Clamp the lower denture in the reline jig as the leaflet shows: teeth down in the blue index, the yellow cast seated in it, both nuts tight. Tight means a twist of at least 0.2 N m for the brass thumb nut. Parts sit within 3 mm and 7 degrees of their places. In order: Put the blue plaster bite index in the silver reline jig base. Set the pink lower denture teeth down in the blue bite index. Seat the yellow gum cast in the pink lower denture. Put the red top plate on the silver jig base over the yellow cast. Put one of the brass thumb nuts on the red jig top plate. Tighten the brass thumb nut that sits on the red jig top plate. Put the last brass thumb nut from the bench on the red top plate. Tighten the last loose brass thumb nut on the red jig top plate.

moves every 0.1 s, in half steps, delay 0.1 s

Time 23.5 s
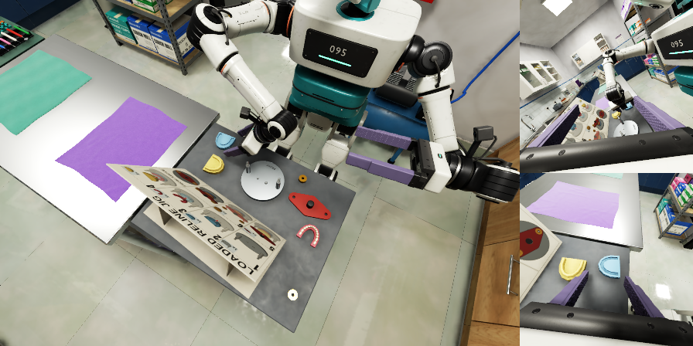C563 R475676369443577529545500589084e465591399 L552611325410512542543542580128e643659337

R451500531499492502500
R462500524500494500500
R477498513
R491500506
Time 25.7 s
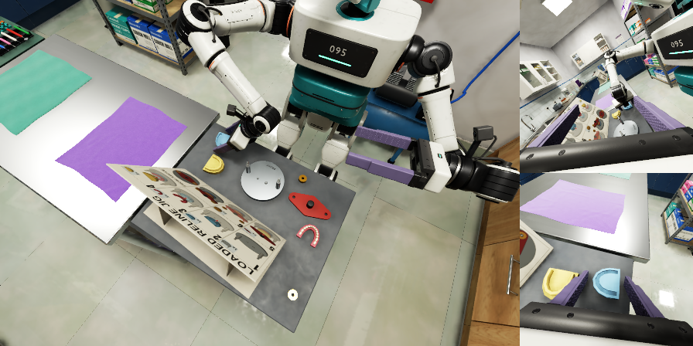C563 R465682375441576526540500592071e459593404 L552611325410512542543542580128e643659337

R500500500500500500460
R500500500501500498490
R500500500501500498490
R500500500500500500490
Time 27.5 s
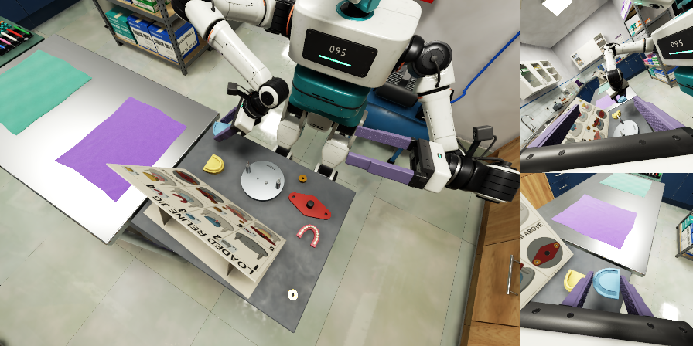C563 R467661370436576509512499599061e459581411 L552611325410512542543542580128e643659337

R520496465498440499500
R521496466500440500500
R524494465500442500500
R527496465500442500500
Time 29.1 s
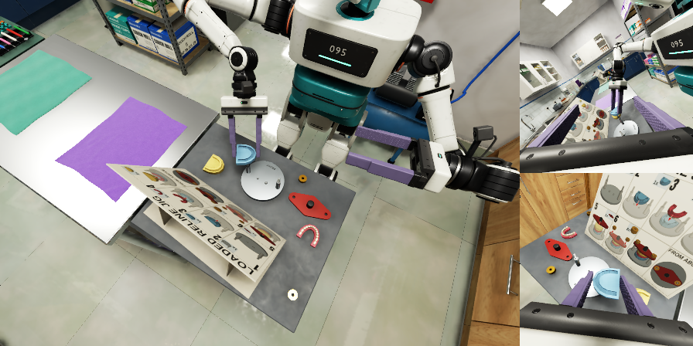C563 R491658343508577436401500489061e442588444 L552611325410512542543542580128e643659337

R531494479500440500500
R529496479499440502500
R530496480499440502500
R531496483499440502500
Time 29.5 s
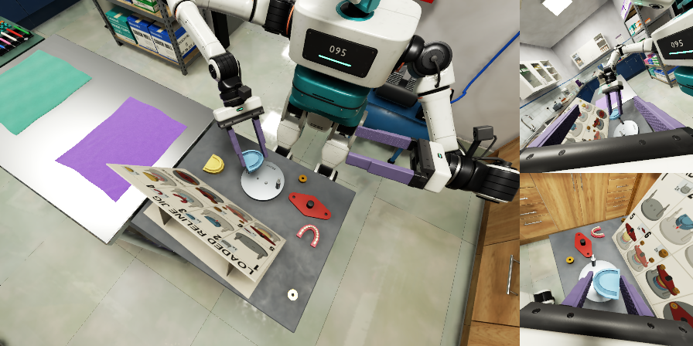C563 R498657338534577446415500447061e441593441 L552611325410512542543542580128e643659337

R529498485498440499500
R525504487498446499500
R520516490498456499500
R515530494497468500500
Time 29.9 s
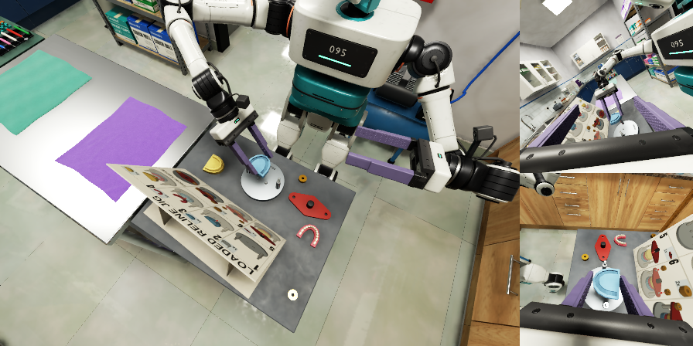C563 R503658335553576463442501418061e441601431 L552611325410512542543542580128e643659337

R508548496497484500500
R504558498499494502500
R500560500e501520488
R500552500500500500500e500516493
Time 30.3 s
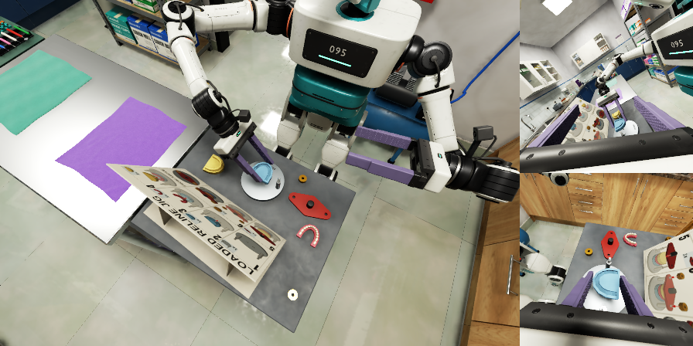C563 R504670335556576467449500414061e441606427 L552611325410512542543542580128e643659337

R499538502
R499524502
R500512500
hold
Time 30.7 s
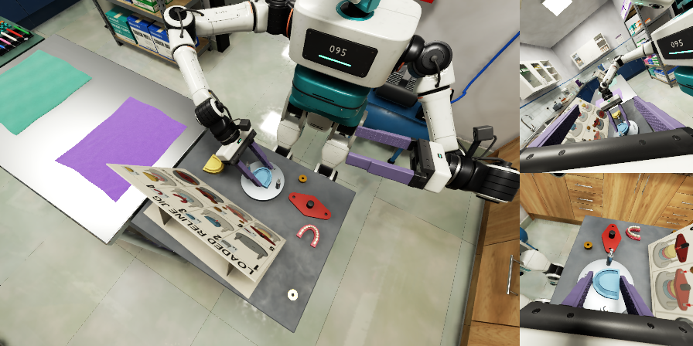C563 R504676335556576467449500414061e441609426 L552611325410512542543542580128e643659337

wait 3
R500500500
R503504500500498500500
R503508500
R501510498
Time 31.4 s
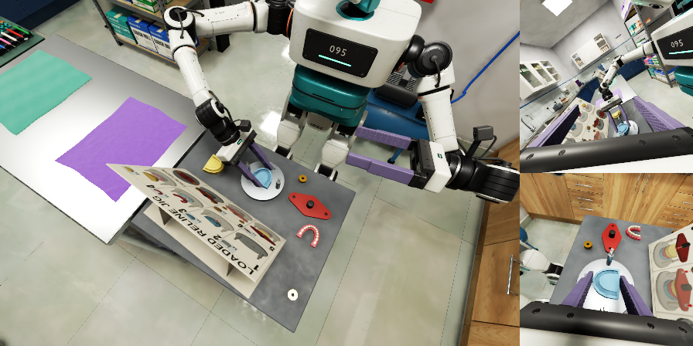C563 R505676335556576467450500413061e441609426 L552611325410512542543542580128e643659337

R500510500
R499510502
R500508500
R500504500
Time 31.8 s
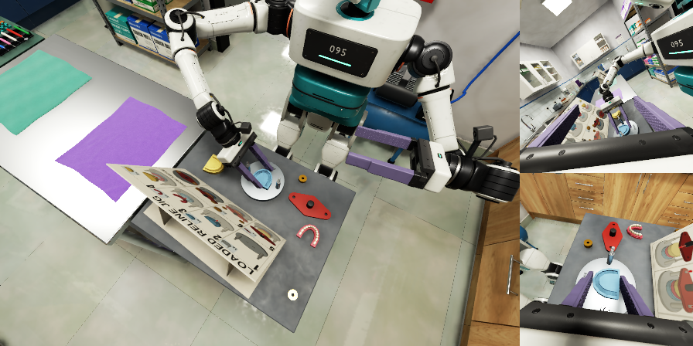C563 R505678335556576467450500413061e441610425 L552611325410512542543542580128e643658337

hold
hold
R500504500500500500515
hold
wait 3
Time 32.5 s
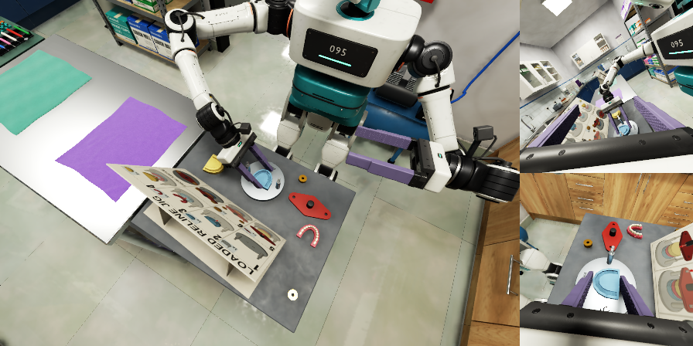C563 R505678335556576467450500413067e441610425 L552611325410512542543542580128e643659337

R500500500500500500500
hold
hold
hold
R495492504 L496518489504494495464
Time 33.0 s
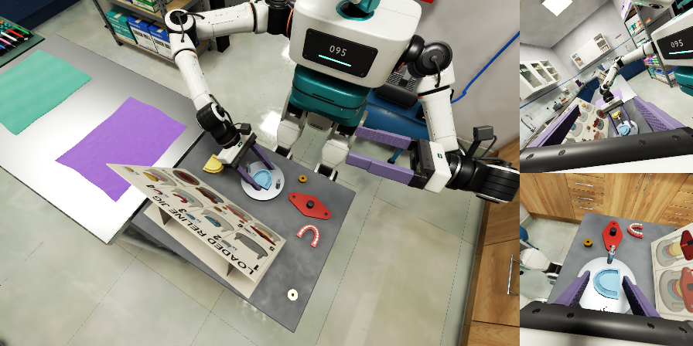C563 R505679335556576468450500413076e441610425 L552611325410512542543542580128e643659337

R487480507 L488540476506486489500
R475466513 L482566461511474483500
R468456519 L474586448515466477500
R469454514500506500500 L474596442517464475500
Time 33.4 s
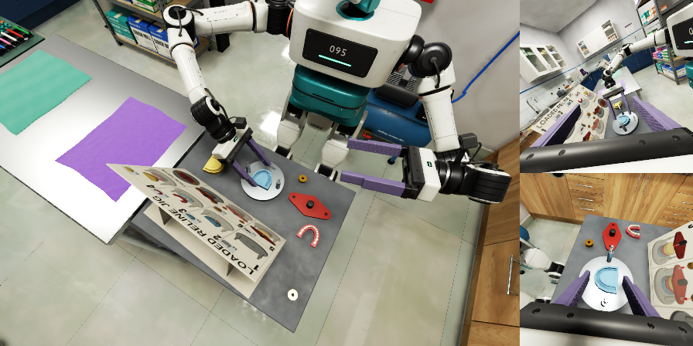C563 R500672338556576467450500414076e440608430 L548624317406520527533530589100e648661341

R475456506498516499500 L475598441515462474500
R486466495496528499500 L475602441516462472500
R498476483494540498500e499468527 L477602442516462472500e505504506
R507484475492548497500 L478600440516460472500e496506502
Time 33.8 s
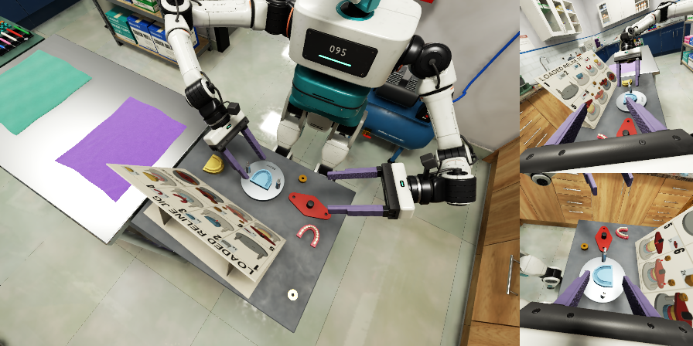C563 R496665337549575454433498426076e439603437 L542646304407537505511514598092e651662344

R509484472492550497500 L479598441516460472500
R509486474492546497500 L480588447515464477500
R510488477494542495500e513464487 L484580452513470480500
R510490480494542495500e507492480 L488568460512474481500
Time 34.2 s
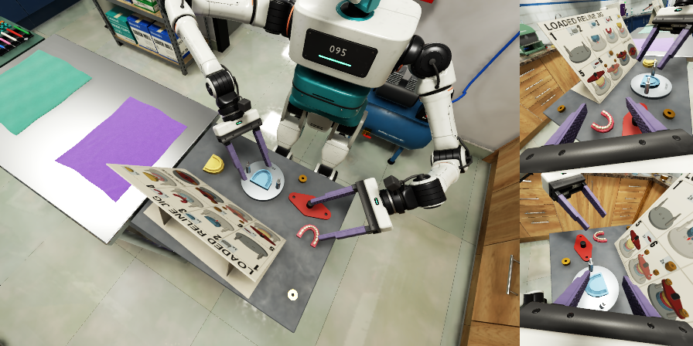C563 R499662331531570436412496453076e441594437 L538666293417554487486503599092e648663343

R509490479494546495500e503514472 L490552470509478484500
R505486476492550497500e506522459 L493538480506484489500
R505484474492552497500e514518443 L496520489502492494500
R505482474491552496500e525506431
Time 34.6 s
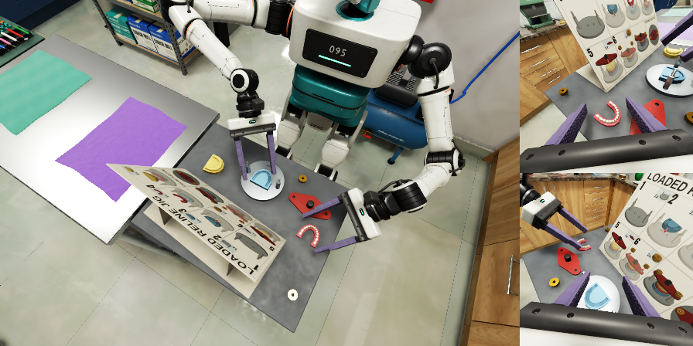C563 R500659326508567426401497487076e443597428 L536675288424561480475500597092e644663341

R507484478490548497500e533500427
R506488482492542497500e537498432
R504490485494532498500e529496449
R502494491496520499500
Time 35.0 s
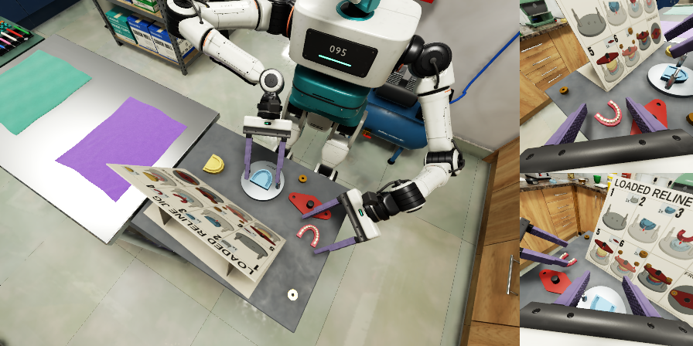C563 R502656322486562423402499518076e450596414 L536675288424562480475500597092e644663341

R501498498498510499500
hold
hold
L500508500
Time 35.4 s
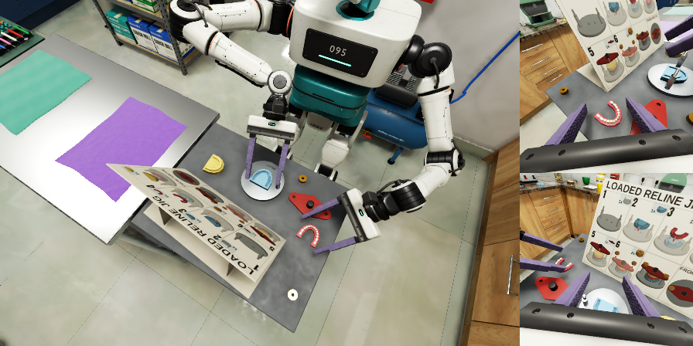C563 R502656322483562423402500522076e451596412 L536675288424562480475500597092e644663341

L503516500
L503524500
L501528498
L500526500
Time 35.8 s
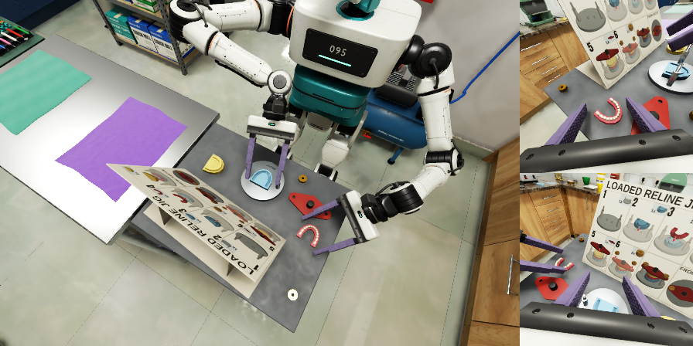C563 R502656322483562423402500522076e451596412 L537679288424562480475500597092e645665343

L500516500
L500508500
hold
hold
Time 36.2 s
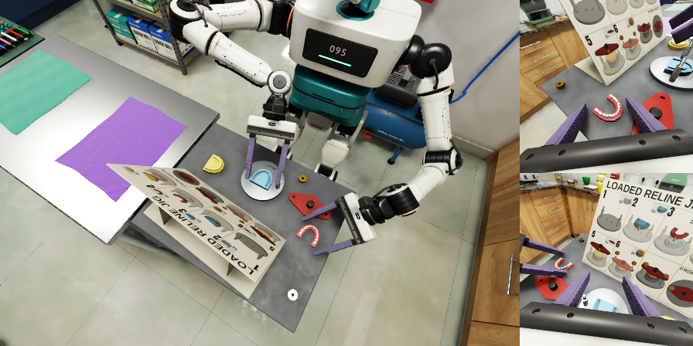C563 R502656322483562423402500522076e451596412 L536682288424561480475500597092e645665344

L500500500500500500460
L500500500500500500460
L500500500500500500460
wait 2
L500500500500500500460
L500500500500500500490
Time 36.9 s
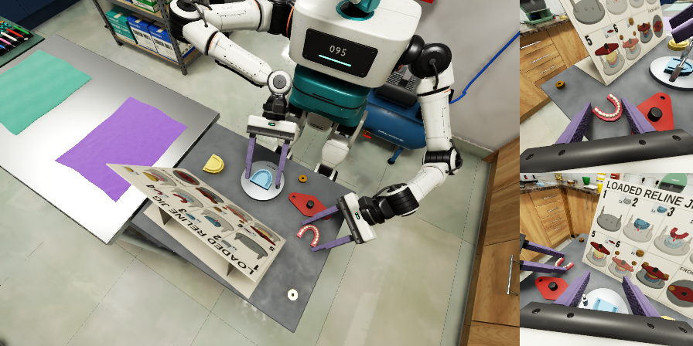C563 R502656322483562423402500522076e451596412 L536682288424562480475500597069e645665344

L500500500500500500490
L500500500500500500490
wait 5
R496494499501508488500 L500486500
R494486498502516471500 L496470502503498502500
R488476499502530451500 L484450508518490509500
R485466496505540434500e479508531 L467438513537482518500
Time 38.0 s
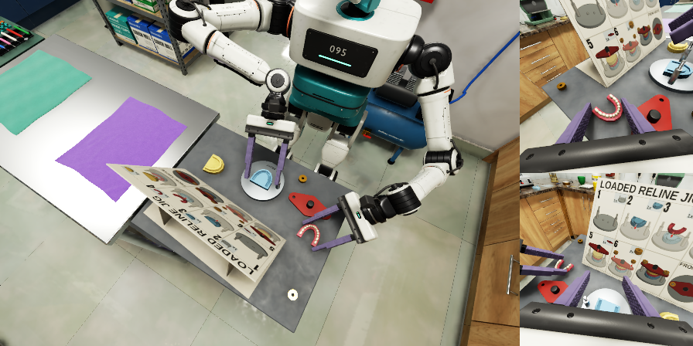C563 R501654322485565425406514530076e449598415 L536677288423561481473497596069e643664342

R484460495507546425500e480506533 L450436520555472527500
R484458495507548422500e480510533 L436436524567462534500
R485458496506550419500e480516533 L431438525572458537500
R485454496506550419500e481520531 L432436523575458540500
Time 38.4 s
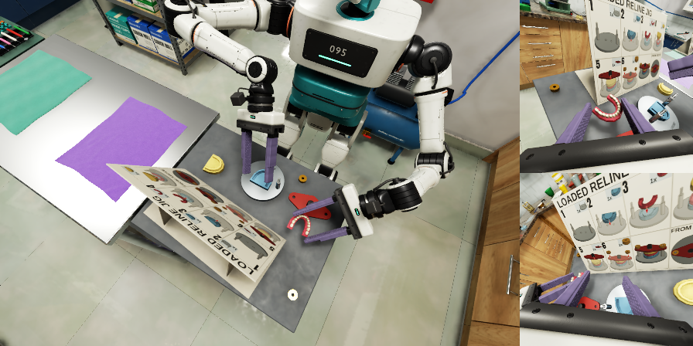C563 R497645321500573431443557560076e444600422 L524663293415551486458451576069e632667341

R485454493506550419500e483518529 L432438523576458538500e429534524
R484454491506548419500e485516529 L433438522576458538500
R484454491507548422500 L434440520575458537500
R487460487505544428500 L439444517570460536500
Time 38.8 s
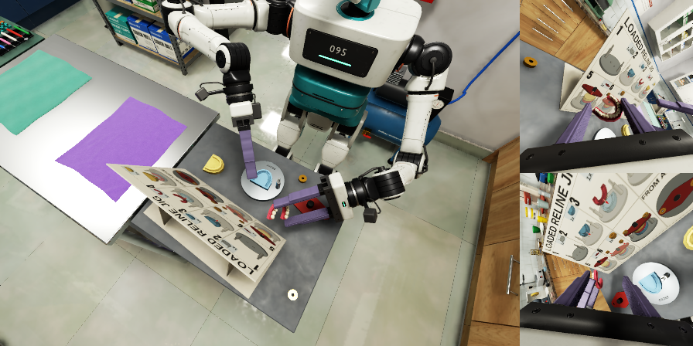C563 R494635319518570431510568572076e441604428 L510650298408534482463410521069e616674347

R494478478502534444500 L455456513554470528500
R502500471504524462500 L470472510535480520500
R512520461502512481500 L488486503518490509500
R516532457 L497496500506496502500
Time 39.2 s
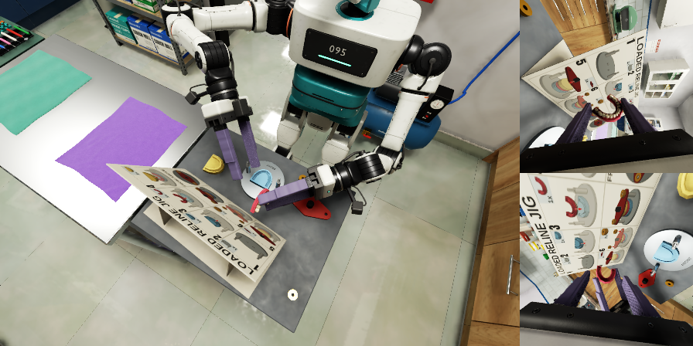C563 R493631314527564428550554567076e441607427 L501642300406524474480404481069e605677353

R511530466
R509520479
R504510491
L500500500
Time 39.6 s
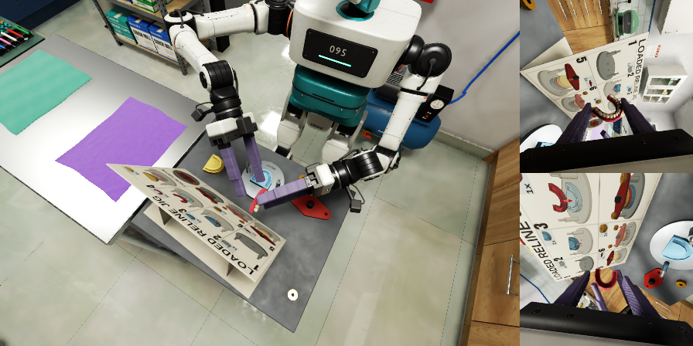C563 R496637308528563428551554567076e443609422 L501641300407524474480404480069e605677353

hold
hold
R503506492
R508512483
R510518477
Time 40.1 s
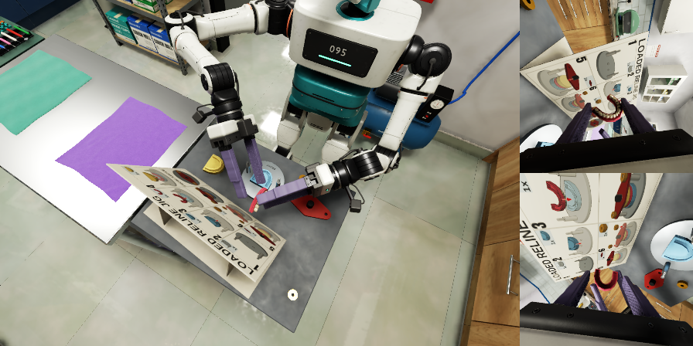C563 R496638307527563428551555567076e444610420 L500641300407525474480404480069e605677353

R509520474
R509518479499500502500
R507514485
R503508492
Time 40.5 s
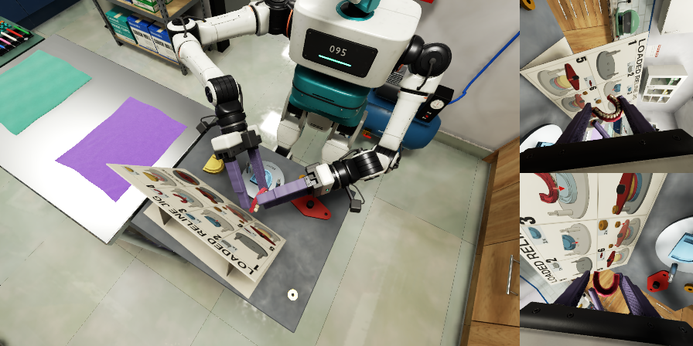C563 R498642302527563427550555567076e446611416 L501641300407525474480404480069e605677353

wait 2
R500500500500500500460
R500500500500500500460
R500500500500500500460
hold
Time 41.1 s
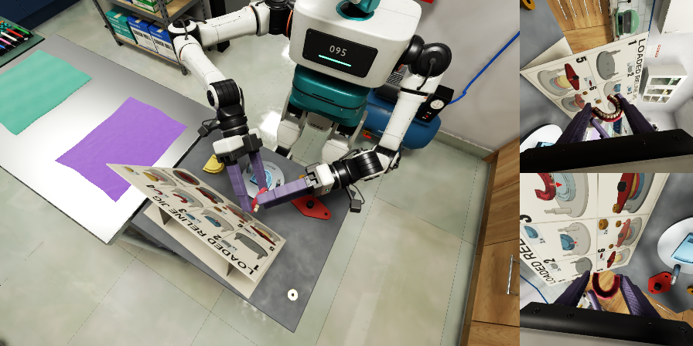C563 R498643301527563427550555567075e446611416 L501641300407525474480404480069e605677353

R500500500500500500460
R500500500500500500490
R500500500500500500490
R500500500500500500490
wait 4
L500500500500500500514
L500500500500500500513
hold
hold
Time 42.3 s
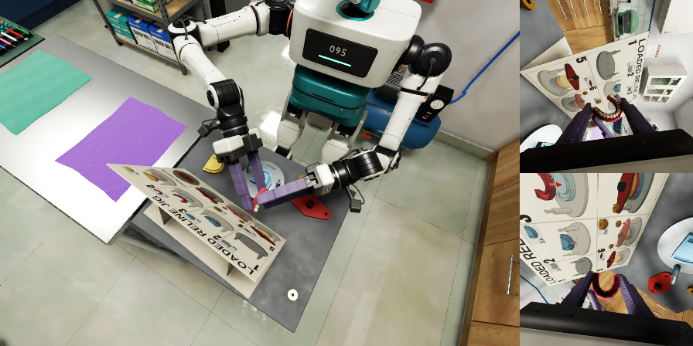C563 R498643301527563427550555567063e446611416 L501641300407525474480404480078e605677353

hold
hold
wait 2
L509498502
R499500502 L521494506
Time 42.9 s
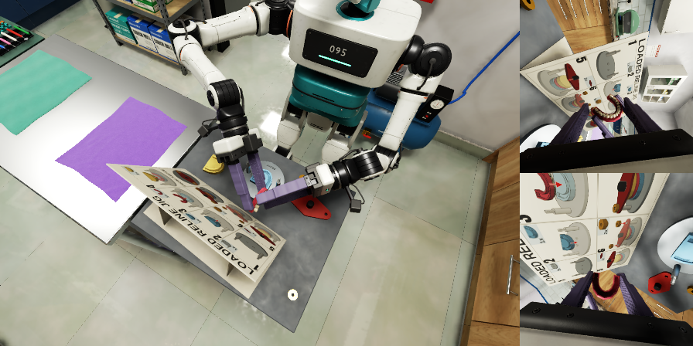C563 R498643301527563427550555567063e446611416 L501641301407525474480404480082e606677353

R500506507500496510500 L537492511498500499500
R501512516501490521500 L549490515495502496500
R505522526502480540500 L556498515483508489500
R506532538505472556500e508466493 L556506512469516479500
